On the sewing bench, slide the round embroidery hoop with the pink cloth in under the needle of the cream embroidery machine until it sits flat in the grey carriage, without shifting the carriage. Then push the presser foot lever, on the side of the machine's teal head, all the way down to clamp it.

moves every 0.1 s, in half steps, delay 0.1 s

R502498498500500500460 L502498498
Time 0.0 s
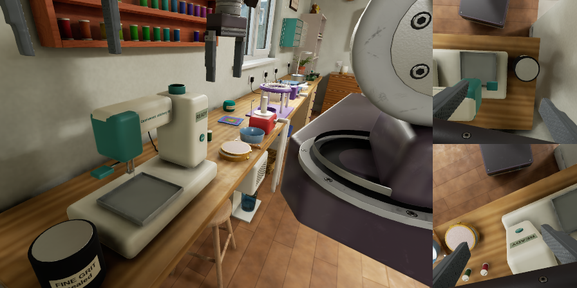C525 R510522413500600500436500423110e565436385 L451504343500600500436500423110e507435313

R508506510499506504460
R516518528498516508460
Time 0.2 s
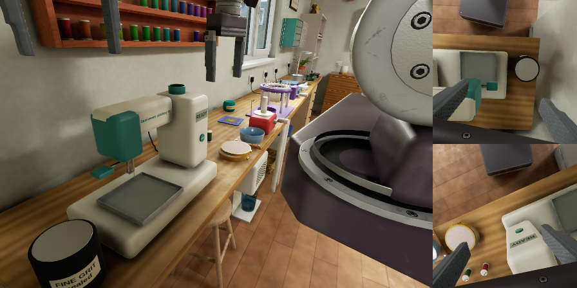C525 R510522413500600500436500423101e565436385 L451504343500600500436500423110e507435313

R523530546497526512460
R528536557499532516460
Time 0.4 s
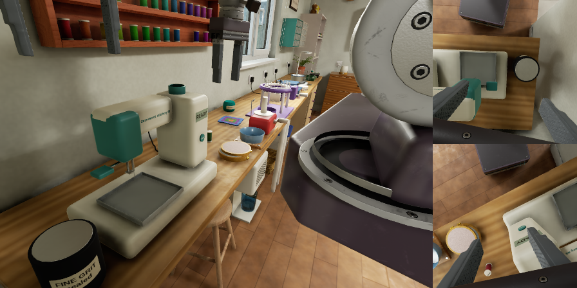C525 R512525417496600499431497428055e566436386 L451504342500600500436500423110e507435313

R530540562498534518460
R528540561498534518470
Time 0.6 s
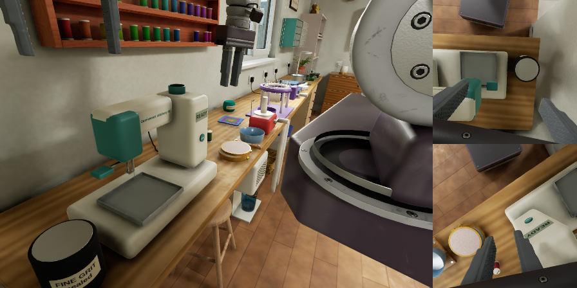C525 R515529423490600499422492437015e569435389 L451504343500600500436500423110e507435313

R524542558498536518500
R520544558498536518500
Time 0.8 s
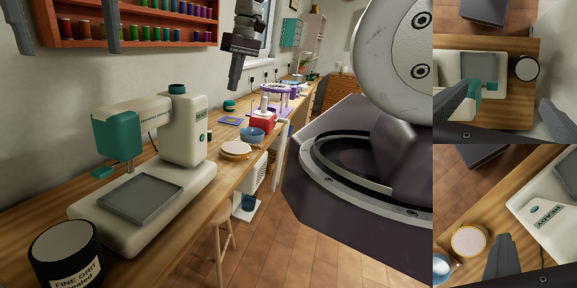C525 R518534430484599499416486448000e571436392 L451504343500600500436500423110e507435313

R518548559497534516500
R514550558497534516500
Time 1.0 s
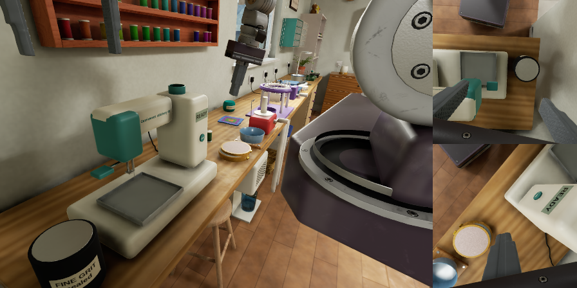C525 R519539436477597501411479460000e572437396 L451504343500600500436500423110e507435313

R510552557498536518500
R506554557498536518500
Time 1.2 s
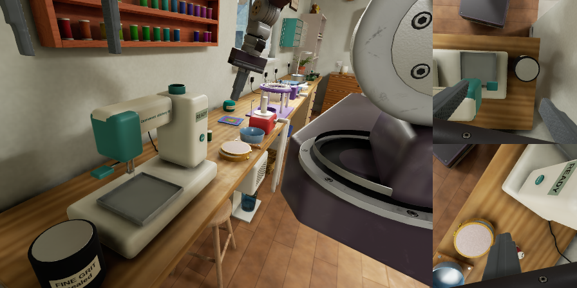C525 R521545442472596502408473472000e572439401 L451504343500600500436500423110e507435313

R504558556498534518500
R500562557498534518500
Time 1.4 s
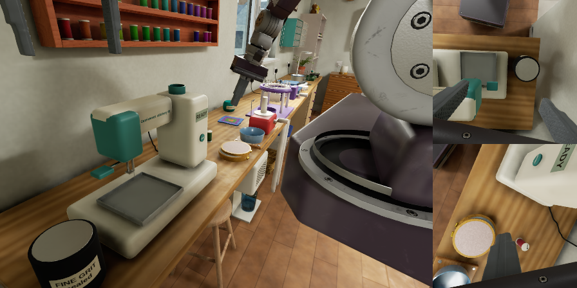C525 R521551449466594505407467485000e572443406 L451504343500600500436500423110e507435313

R494566556499536516500
R490568555499536516500
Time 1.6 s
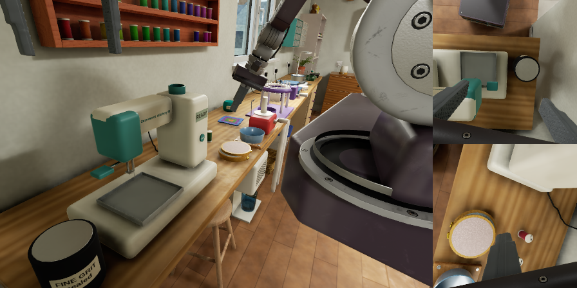C525 R521558455461592509408461497000e572447411 L451504343500600500436500423110e507435313

R484572554498536518500
R476578554500536518500
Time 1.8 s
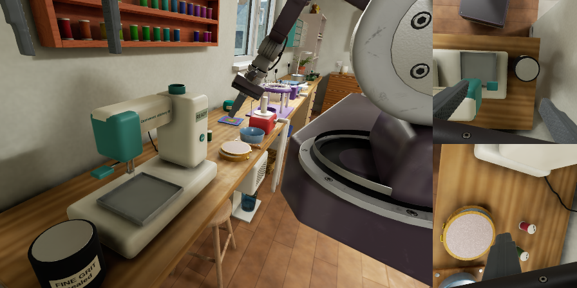C525 R520566461458590513411456510000e571453416 L451504343500600500436500423110e507435313

R470582553500534518500
R465584550498534518500
